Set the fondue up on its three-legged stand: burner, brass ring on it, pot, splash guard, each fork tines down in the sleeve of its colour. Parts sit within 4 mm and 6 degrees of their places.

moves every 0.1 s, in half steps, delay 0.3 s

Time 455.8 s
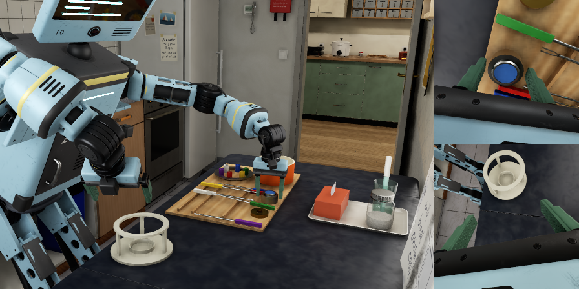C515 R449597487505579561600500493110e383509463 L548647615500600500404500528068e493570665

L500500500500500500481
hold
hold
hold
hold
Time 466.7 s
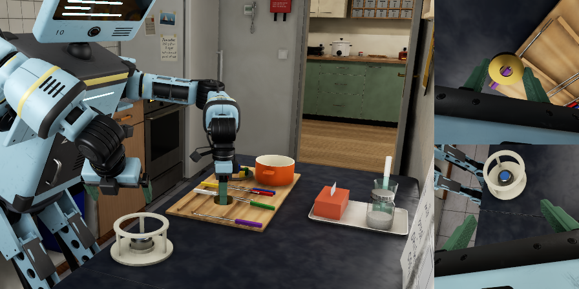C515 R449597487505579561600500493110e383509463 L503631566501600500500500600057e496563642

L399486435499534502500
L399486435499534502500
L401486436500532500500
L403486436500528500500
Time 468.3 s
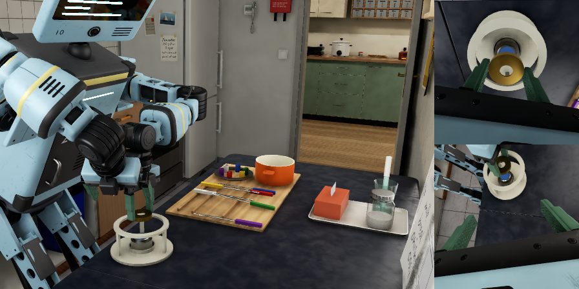C515 R449597487505579561600500493110e383509463 L450629532500600500559500581057e481563602

L500544500
L500530500
L500520500
L502514501
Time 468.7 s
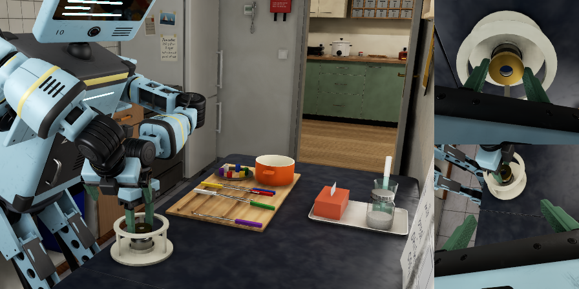C515 R449597487505579561600500493110e383509463 L450640532500600500559500581057e480569601

L500508500
L500504500
hold
hold
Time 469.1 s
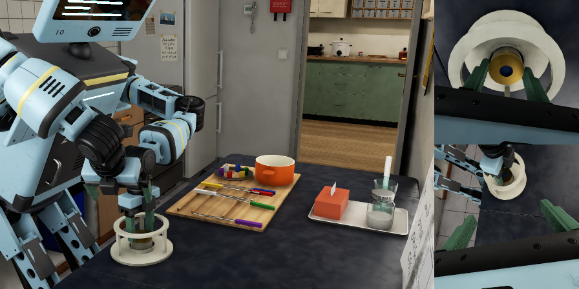C515 R449597487505579561600500493110e383509463 L450644532500600500559500581057e480572601

L500502500500500500510
L500502500500500500509
hold
hold
hold
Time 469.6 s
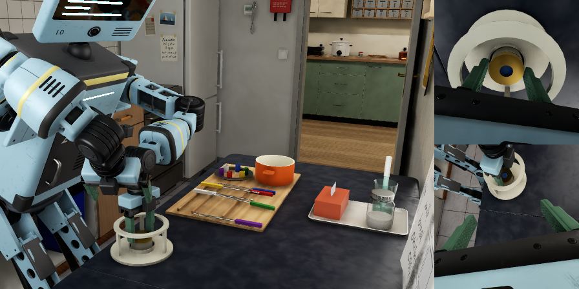C515 R449597487505579561600500493110e383509463 L450644532500600500559500581066e480572601

hold
L500474500
L501444504
L512420521500492500500
L527414540500484500500
L544438566500480500500
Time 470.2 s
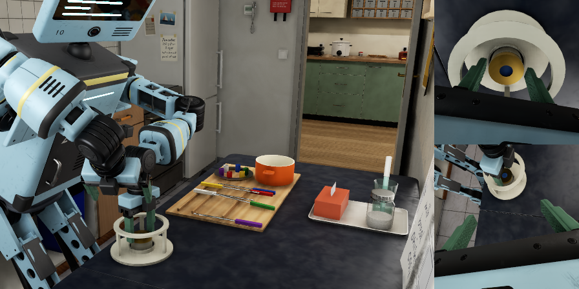C515 R449597487505579561600500493110e383509463 L450642532500600500559500581066e480571601

L557468591502476501500
L567486602502474501500
L568492603500474500500e538486614
L568496603500472500500e528486618
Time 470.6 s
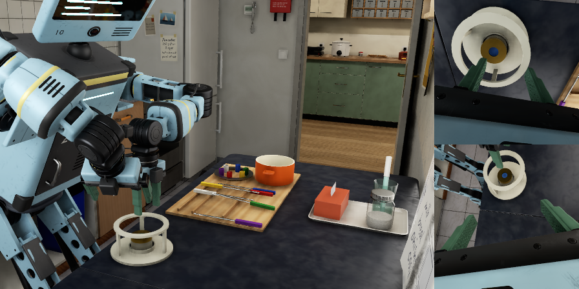C515 R449597487505579561600500493110e383509463 L456626541501600500550500586066e487562611

L567496602502470501500e518492617
L566496604502468501500e509494620
L567494602500468500500e499490617
L567494602500468500500e490490614
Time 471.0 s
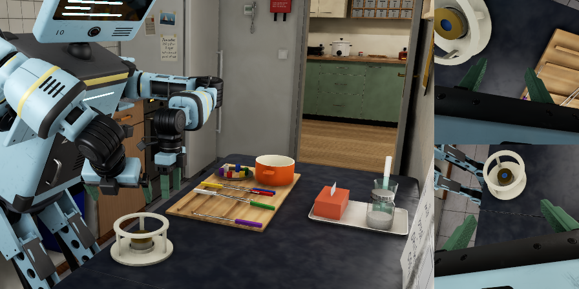C515 R449597487505579561600500493110e383509463 L470623563501600500531500595066e495559636

L566494604502468501500e481490614
L567494602502468501500
L567496602500466500500
L567496602500466500500
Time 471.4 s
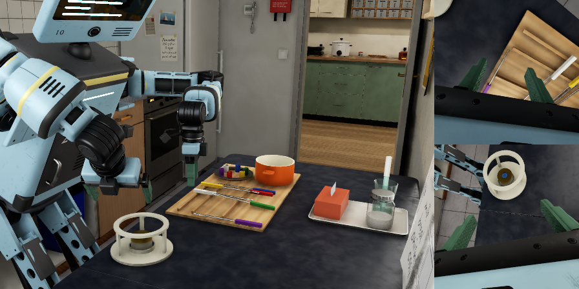C515 R449597487505579561600500493110e383510463 L485622587500600500507500600066e495557663

L567494602502466501500
L567494602502468501500
L567494602500468500500e459492565
L567494602501468498500e459490558
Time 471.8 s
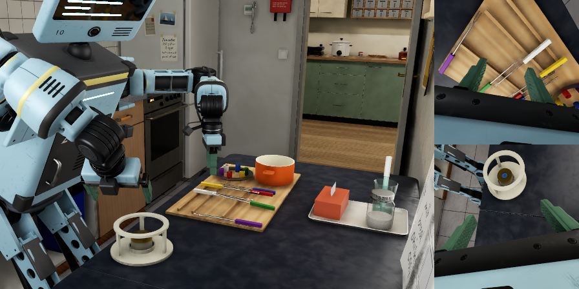C515 R449597487505579561600500493110e383510463 L499621609500600499482501598066e487556686

L567494602501468498500e462496549
L566494604500470500500e467498538
L566494604502472501500
L567494602502474501500
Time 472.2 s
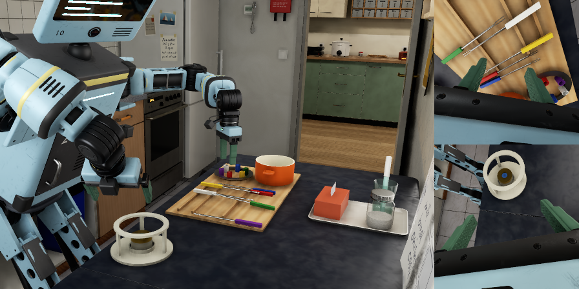C515 R449597487505579561600500493110e383510463 L514620632500600500458500591066e478555700

L567496601500474500500
L565494600501476498500
L561494599501478498500
L551496579500484500500
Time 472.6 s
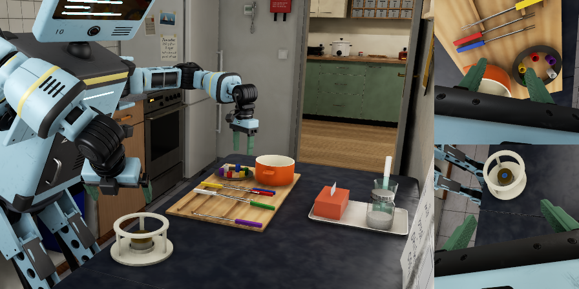C515 R449597487505579561600500493110e383509463 L528619655499600500439500579066e472555707

L537498556502490501500
L521500527503496499500
hold
L500500500
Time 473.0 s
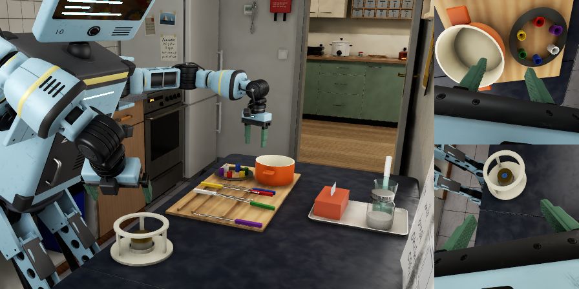C515 R449597487505579561600500493110e383509463 L541617676499600499427500568066e471556708

hold
L500502500500500500460
L503520499500500500460
L506540495500500500460e509504492
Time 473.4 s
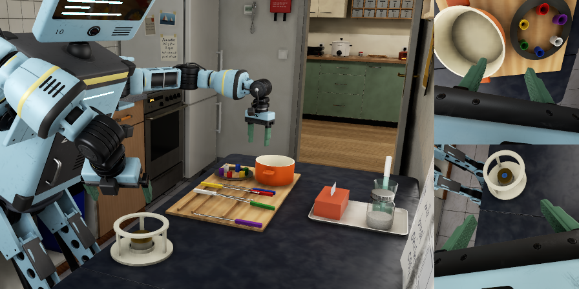C515 R449597487505579561600500493110e383509463 L544617680500600500426500567066e472556707

L508556496
L507564498
L503566499
L500558500
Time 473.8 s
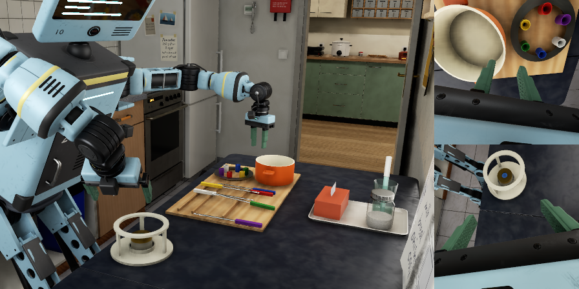C515 R449597487505579561600500493110e383510463 L544622679500600500426500567031e473556706

L500542500
L501530498
L500514500
hold
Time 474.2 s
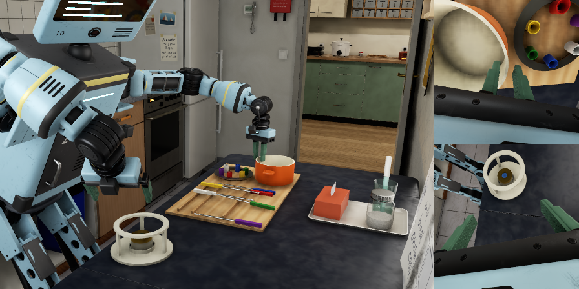C515 R449597487505579561600500493110e383510463 L545636679500600500426500567019e475560704

hold
L500500500
L500500500500500500480
hold
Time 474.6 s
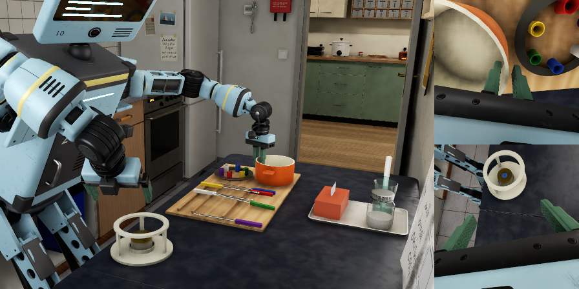C515 R449597487505579561600500493110e383510463 L545639679500600500426500567020e475562703

hold
hold
hold
hold
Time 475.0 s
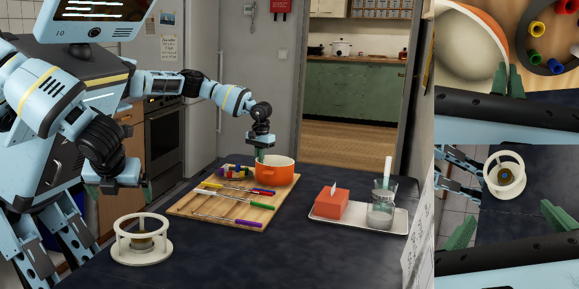C515 R449597487505579561600500493110e383510463 L545639679500600500426500567005e475562703

L499472497
L494444492
L480420464
L457410436
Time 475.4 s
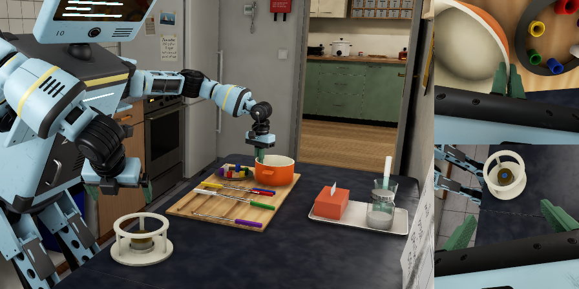C515 R449597487505579561600500493110e383510463 L545639679499600501425499566004e475562703

L436434415494502494500
L425466403e485486516
L421484398e497490503
L422484394495502496500e503494497
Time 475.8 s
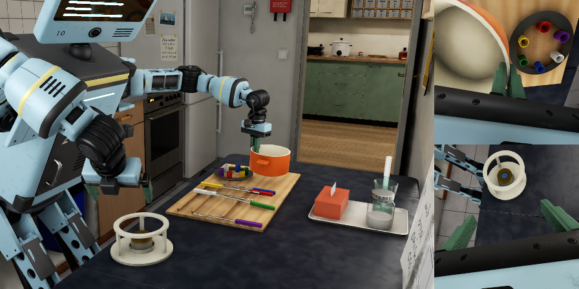C515 R449597487505579561600500493110e383510463 L538625670498600502426497567004e473558706

L419486395e509500490
L421484396495502496500e515500484
L421484398495502496500e526496470
L421484398495504496500e530496463
